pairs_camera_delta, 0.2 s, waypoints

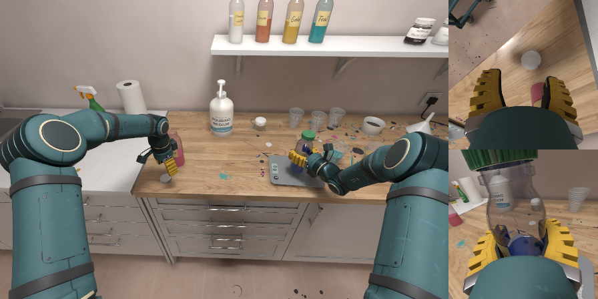R 299 6 818, -48 -53 70, 88 -32 35, 51. L -227 67 805, 0 75 67, -68 -49 55, 63. Camera 1584, 0 -74 -67

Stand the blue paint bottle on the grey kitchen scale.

R: position x=+17 y=+11 z=+16 rotation rx=+0.0 ry=+0.3 rz=+0.2 grip=-10 | L: position x=-18 y=+8 z=+10 rotation rx=+0.0 ry=-0.4 rz=-0.3 grip=-1
